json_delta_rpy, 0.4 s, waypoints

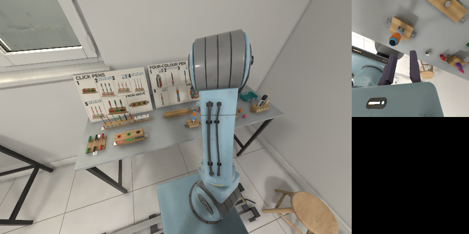R 458 -126 153, 12 10 -99, 63 -77 0, 29. Camera 16 162 610, 65 -19 -73, -28 -96 0

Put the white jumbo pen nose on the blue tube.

{"arm": {"position": {"x": -36.7, "y": -115.3, "z": -77.4}, "rotation": {"roll": 14.1, "pitch": -15.6, "yaw": 15.3}}}
